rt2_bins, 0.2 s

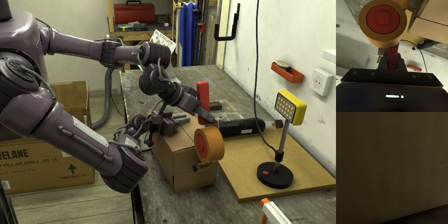R 596 91 202, 96 23 -16, -23 97 2, 15. L 579 -113 324, 79 -13 -60, -1 98 -22, 22. Base. Camera 191 -799 765, 31 82 -48, 94 -34 1

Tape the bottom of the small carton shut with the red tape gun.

0 128 128 128 128 128 128 220 128 128 128 128 128 128 255 128 128 128
